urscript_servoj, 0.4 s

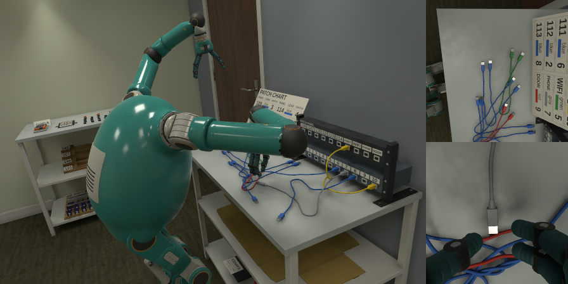R joints 72 78 -49 133 88 -91 -125, 363 -233 868, -3 1 -100, -96 -28 3, 26, tips 0 -22 145, 12 21 147, -12 21 146. L joints 146 71 -80 92 -64 110 40, 457 206 1234, 17 5 -98, 95 -27 15, 126, tips 0 75 145, 12 -74 147, -12 -74 147. Torso joints 424. Base. Camera -347 -1053 1413, 49 80 -35, 82 -56 -11
servoj([1.2520, 1.3588, -0.8593, 2.3143, 1.5378, -1.5880, -2.1807]) # right
rq_move(203) # right
set_thumb([0.000, -0.022, 0.145]) # right
set_index([0.012, 0.021, 0.147]) # right
set_middle([-0.012, 0.021, 0.146]) # right
servoj([2.5557, 1.2448, -1.3999, 1.5998, -1.1142, 1.9271, 0.6980]) # left
rq_move(0) # left
set_thumb([0.000, 0.075, 0.145]) # left
set_index([0.012, -0.074, 0.147]) # left
set_middle([-0.012, -0.074, 0.147]) # left
set_torso([0.424])
set_base([0.000, 0.000, 0.0000])

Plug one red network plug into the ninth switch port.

servoj([1.1971, 1.3551, -0.8734, 2.2847, 1.4893, -1.5307, -2.2130]) # right
set_index([0.012, 0.021, 0.146]) # right
set_base([0.000, 0.000, 0.0003])
